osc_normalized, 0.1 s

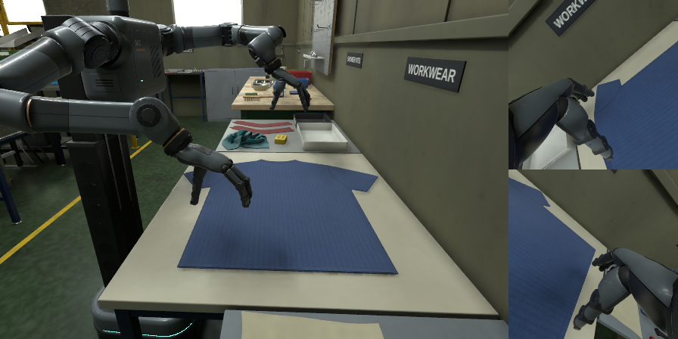R 456 -449 960, 12 -3 -99, 99 3 12, 96, tips 17 -13 122, 29 106 123, 6 107 125, -18 107 121. L 605 48 1068, 0 0 -100, -100 0 0, 96, tips 17 13 122, 29 -106 123, 6 -107 125, -18 -107 121. Base. Camera 592 -1011 1268, -10 92 -39, 99 10 -1

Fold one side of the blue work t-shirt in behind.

[-0.095, -0.040, -0.050, 0.009, 0.043, 0.011, -1.00, 0.000, 0.000, 0.000, 0.000, 0.000, 0.000, 0.000, 0.000, 0.000, 0.000, 0.000, 0.000, 0.000, 0.000, 0.000, 0.000, 0.000, 0.000, -1.00, 0.000, 0.000, 0.000, 0.000, 0.000, 0.000, 0.000, 0.000, 0.000, 0.000, 0.000, 0.000, 0.000, 0.000, 0.000]
